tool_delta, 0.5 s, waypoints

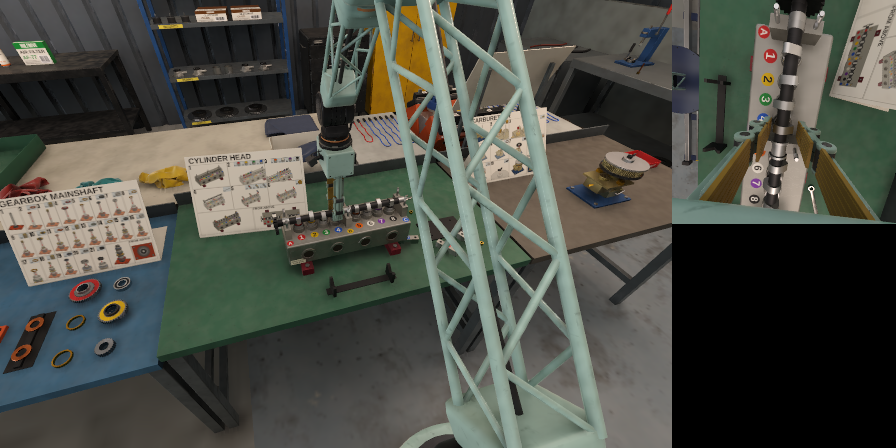R -3 644 763, 0 100 0, -28 0 96, 48. Base. Head -16 43. Camera 1621, 0 68 73, 100 0 0

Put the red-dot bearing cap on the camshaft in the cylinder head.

R498498478500500500540 B500500500
